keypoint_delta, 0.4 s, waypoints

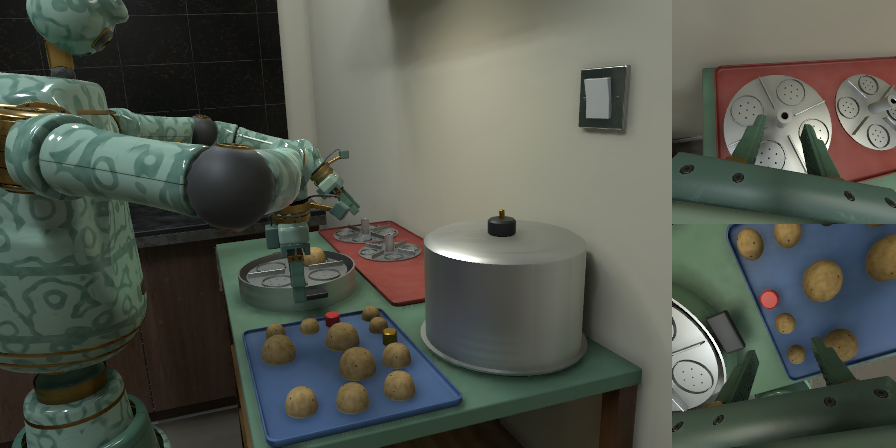R -85 315 832, 1 100 1, 15 1 -99, 66. L 34 315 1443, 64 77 -5, -8 0 -100, 44. Base. Camera 399, -2 24 97, 100 6 0

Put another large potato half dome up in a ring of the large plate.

R473520409508500500485499498 L500500500500499499500499499 B500500500
